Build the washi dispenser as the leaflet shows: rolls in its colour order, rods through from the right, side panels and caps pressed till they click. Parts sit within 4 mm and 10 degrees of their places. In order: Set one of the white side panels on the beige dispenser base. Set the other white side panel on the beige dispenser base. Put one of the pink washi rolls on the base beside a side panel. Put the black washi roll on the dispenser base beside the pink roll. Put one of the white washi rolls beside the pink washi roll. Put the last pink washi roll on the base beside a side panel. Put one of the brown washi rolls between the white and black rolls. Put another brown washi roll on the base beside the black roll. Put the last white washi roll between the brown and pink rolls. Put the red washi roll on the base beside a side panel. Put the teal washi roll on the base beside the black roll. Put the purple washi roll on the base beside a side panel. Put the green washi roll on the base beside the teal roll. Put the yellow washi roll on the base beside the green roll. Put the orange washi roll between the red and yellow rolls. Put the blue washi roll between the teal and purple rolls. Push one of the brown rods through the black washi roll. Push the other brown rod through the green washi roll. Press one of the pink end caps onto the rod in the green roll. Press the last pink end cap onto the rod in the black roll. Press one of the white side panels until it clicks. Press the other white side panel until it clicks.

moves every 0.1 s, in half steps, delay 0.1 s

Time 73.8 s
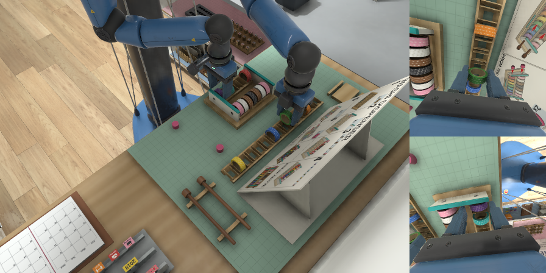C557 R503688418501600500433501575052e427640441 L551688392500600500567500426042e522625467

R506480453 L474448526
R513494429 L459470541
R515498413 L442488557
R517498404 L429498570
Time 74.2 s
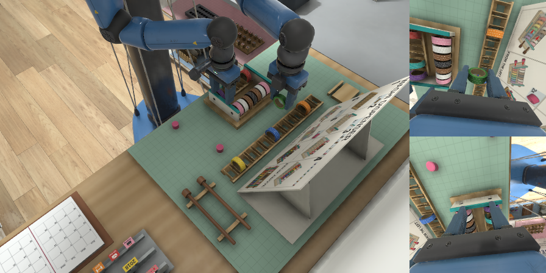C557 R505685404500600500434500575052e434640437 L543680401500600500567500426042e517631476

R517498402 L422500576
R517498402 L420500578
R516500400 L422502578
R516500400 L424504576
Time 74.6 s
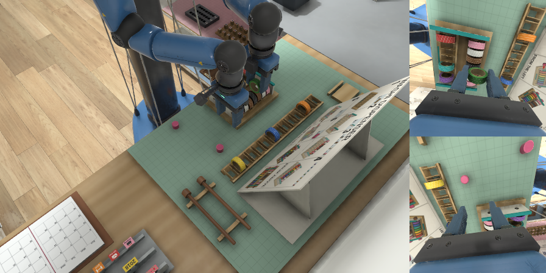C557 R509685385500600500434500575052e441638430 L528680415500600500567499426042e510637489

R517498402 L435504565
R515500407 L448508552
R512508423 L466520533
R510518445 L483532515
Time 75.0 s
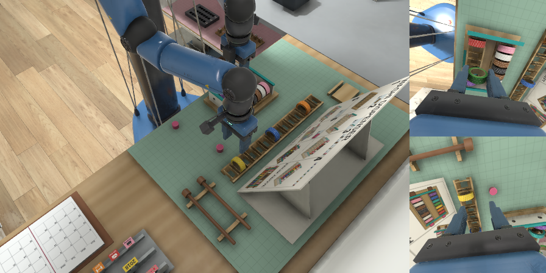C557 R512686362500600500433500575052e453631415 L515682429500600500567500426042e505640506

R506532467 L494522504
R503540482 L498508502
R502528494
hold
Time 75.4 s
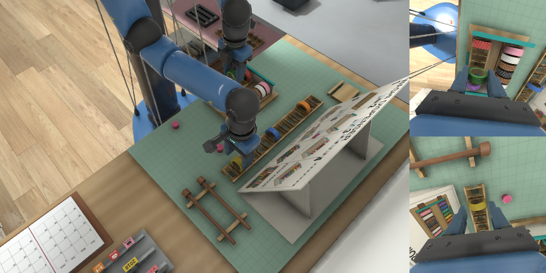C557 R513693357500600500433500575052e455629412 L514685429500600500567500426042e504640507

R500500502
hold
R500502500 L500502500
R502512500 L500516500
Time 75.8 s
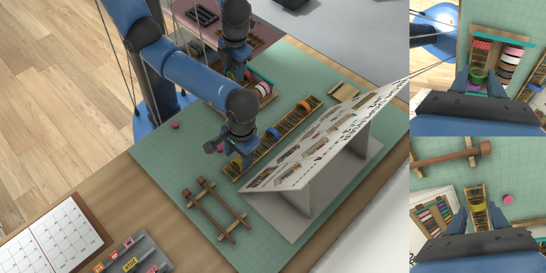C557 R513693357500600500434500575052e455629412 L514686429500600500567500426042e504640507

R502526502 L502530500
R502532504 L502536500
R502530504 L500536500
R502516502 L500530500
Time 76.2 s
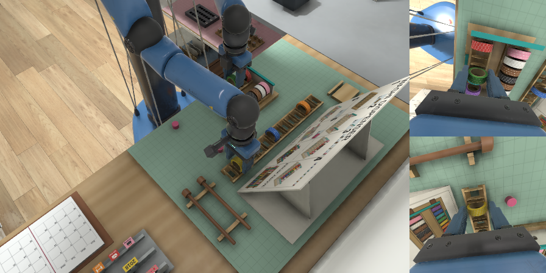C557 R514699358500600500434500575052e456629412 L514693429500600500567500426042e504640508

R500504500 L500522500
hold
L498502500
hold
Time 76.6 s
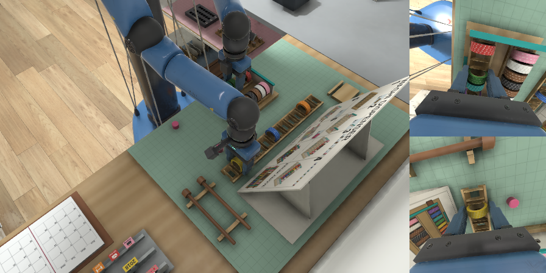C557 R514700358500600500434500575052e456629412 L514696429500600500567500426042e504640508

R500500500500500500487 L500500500500502500514
L500498500500502500510
hold
L500500500
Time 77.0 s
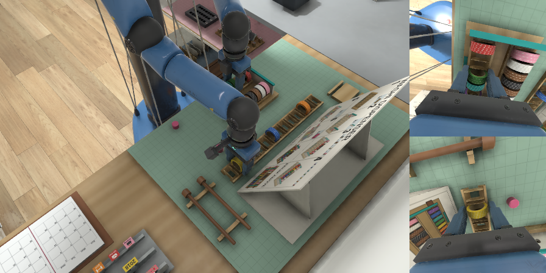C557 R514700358500600500434500575052e456629412 L514696429500600500566500425042e504640508

hold
hold
R500494502 L500494500
R500464502 L500470500
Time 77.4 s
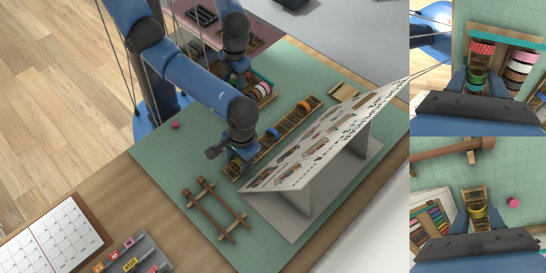C557 R514700358500600500434500575042e456629412 L514696429500600500566500425052e504640508

R500434502 L502446500
R500424506 L514448497
R501428516 L527464488
R503446534 L552482476
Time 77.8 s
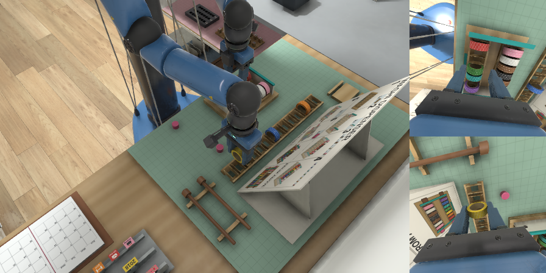C557 R514686359501600499434501575042e455630413 L516686429500600500566500425052e504640507

R502468554 L578494466
R504486576 L593500459
R505496594 L597500456
R506500604 L599498458
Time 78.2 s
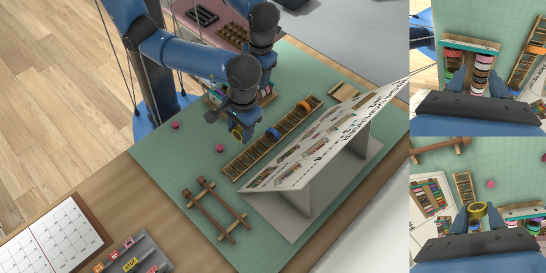C557 R515680375500600499434501575042e450634422 L536685419499600500566501425052e510638494

R506500606 L599498458
R506500606 L599500456
R506502606 L597500456
R506502606 L581506464
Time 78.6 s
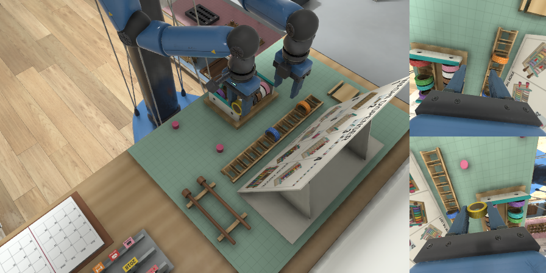C557 R516680399500600499434501575042e445637432 L558685410499600500566501425052e521632480

R506500606 L560516473
R506500606 L537532483
R504500604 L517542491
R505502588 L506530498
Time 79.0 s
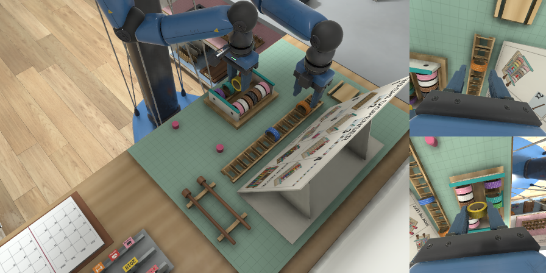C557 R517680419500600499434501575042e441638437 L567691406499600501566501425052e526628475

R503506568
R503520542 L500500500
R502530520
R500522506
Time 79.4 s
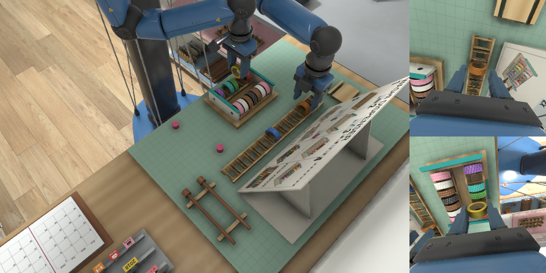C557 R518683432500600499434500575042e439639440 L568693406500600500566500425052e527628474

hold
R500500500
hold
R500502500 L500502500
R500516500 L500514500
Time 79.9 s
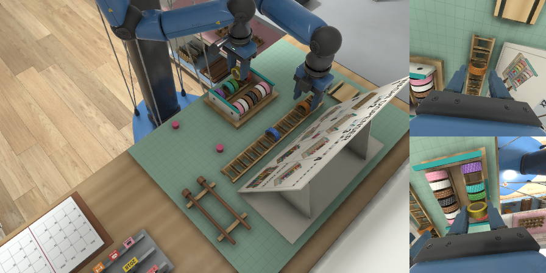C557 R518685432500600500434500575042e439639440 L568693406500600500566500425052e527628474

R500530500 L500526500
R500536500 L500530500500498500500
R500536500500500500500 L500528498
R498530500 L498518500
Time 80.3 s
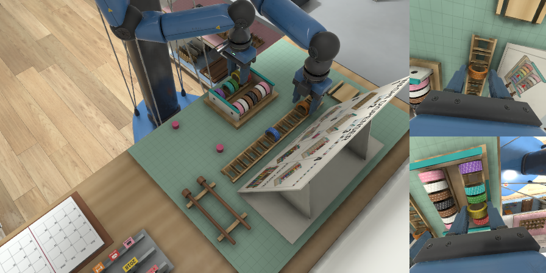C557 R518691432500600500434500575042e438639440 L568698406500600500567500425052e527628474

R498522500
R500510500
hold
hold
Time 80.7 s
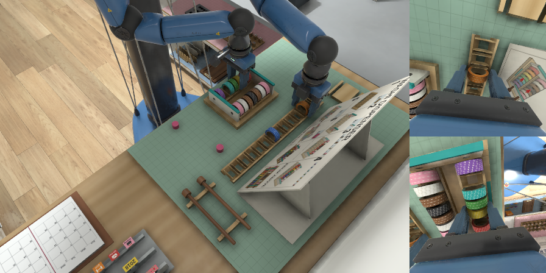C557 R518696432500600500434500575042e438639440 L567700406500600500567500426052e527627473

R500500500500500500514 L500500500500500500487
R500500500500500500510
hold
hold
hold
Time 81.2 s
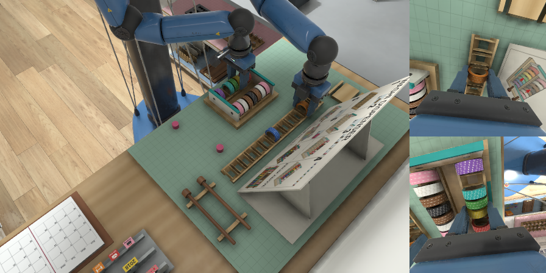C557 R518696432500600500434500575042e438639440 L567700406500600500567500426043e527627473

hold
R500484500 L500498500500500500496
R500456500
R502446494
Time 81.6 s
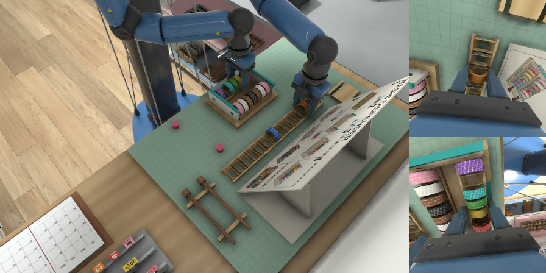C557 R518695432500600500434500575052e438639440 L567700406500600500567500426042e527627473

R507456483
R517472465 L500482500
R529488440 L500452500
R536498419 L498434502
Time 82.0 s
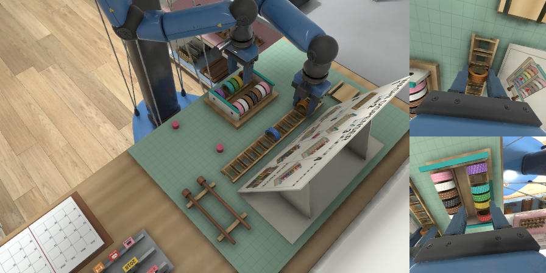C557 R520685428500600500434500575052e441639439 L567699406500600500567500426042e527628474

R539498409 L494428504500500500500
R541498405 L485438509
R543500402 L471454518
R543500402 L454472530
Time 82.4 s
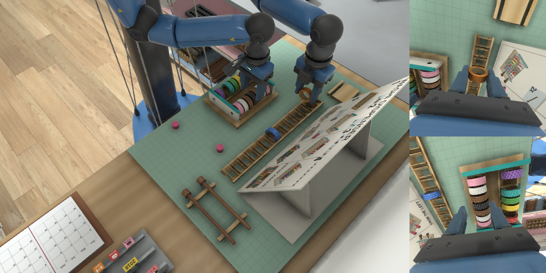C557 R528685409500600500434500575052e452635433 L566684407500600499567499426042e526629476

R541498405 L437488541
R536502417 L423498548
R529510434 L418500552
R521524454 L418500552
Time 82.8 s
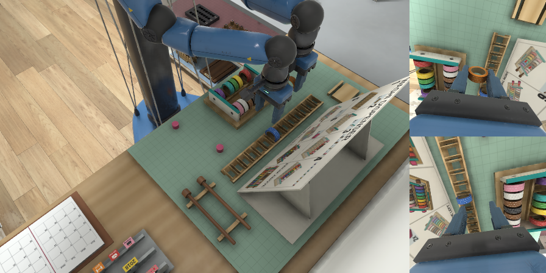C557 R538686386500600500434499575052e467626420 L551680416500600500567499426042e515636489

R512538475 L416500553
R505536492 L416502553
R502518498 L418502554
R500504500 L426502550
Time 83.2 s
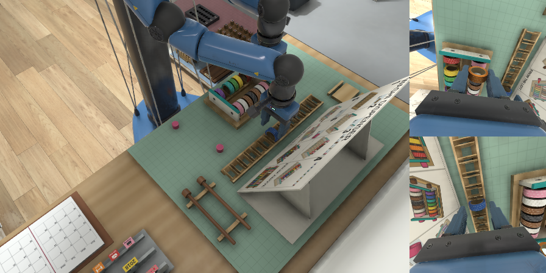C557 R540692381500600500433500575052e470624418 L535680426501600500567499426042e508639500

L441504537
L462514523
L481528511
L492528505
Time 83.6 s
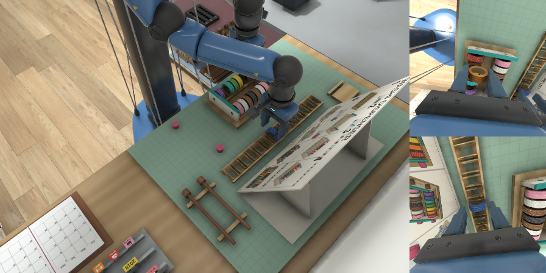C557 R540693381500600500434500575052e470624418 L521683435500600500567500426042e504640512

L498514500
hold
hold
hold
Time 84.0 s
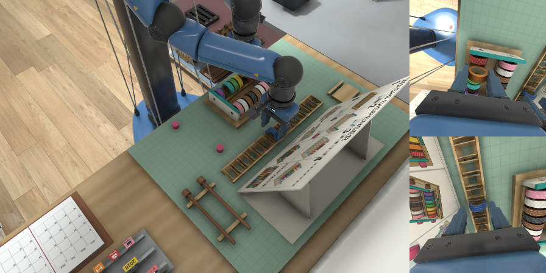C557 R540693381500600500434500575052e470624418 L521686435500600500567500426042e504640512

R500512500 L500514502
R500526500 L500532502500502500514
R502532500 L500538500
R502530500 L500536500
